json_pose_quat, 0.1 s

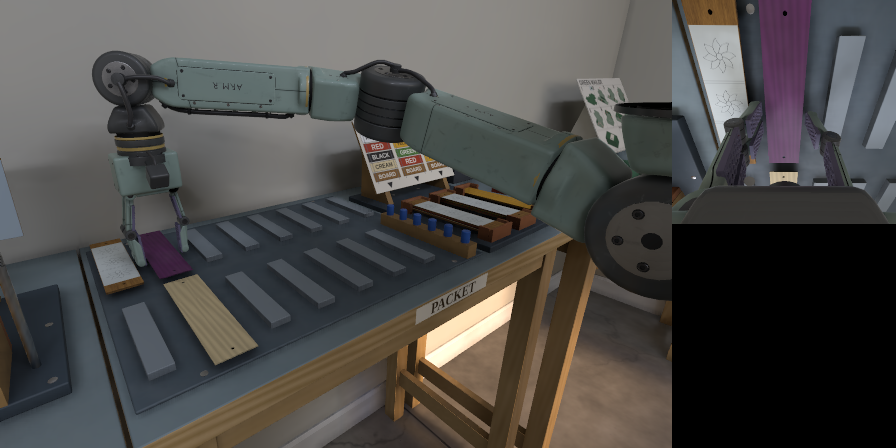R 754 342 18, 0 0 -100, 1 -100 0, 53. Base. Camera 151 440 260, 75 -55 -36, -59 -80 -1
{"arm": {"position": [0.754, 0.342, 0.018], "rotation": [0.001, -1.000, -0.005, 0.000], "gripper": 0.053}, "base": [0.000, 0.000, 0.000]}

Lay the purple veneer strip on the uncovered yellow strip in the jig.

{"arm": {"position": [0.755, 0.342, 0.016], "rotation": [0.000, -1.000, -0.006, -0.001], "gripper": 0.040}}
